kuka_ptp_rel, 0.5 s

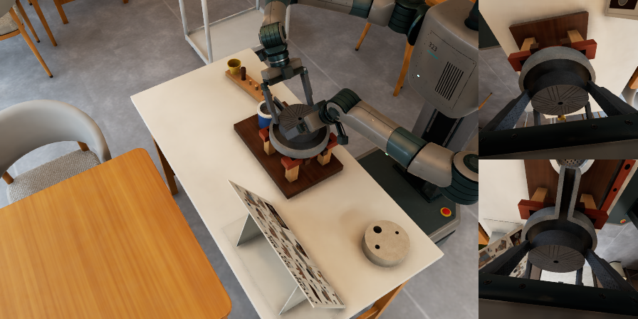R joints 96 53 -87 107 -65 69 -38, 583 -169 227, 1 56 -83, -100 1 0, 128. L joints 100 22 -91 100 -74 60 -14, 584 -91 226, 0 -52 -86, 100 -1 1, 128. Torso joints 618. Base. Camera 1174 585 1258, -27 -53 -81, -87 49 -4

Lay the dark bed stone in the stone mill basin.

R: PTP_REL {A1 -1.04, A2 0.01, A3 -0.32, A4 0.34, A5 -0.72, A6 -0.85, A7 -0.38}
R: GRIP(115.8)
L: PTP_REL {A1 -0.57, A2 0.10, A3 -0.64, A4 0.64, A5 -1.16, A6 -0.65, A7 0.51}
L: GRIP(116.0)
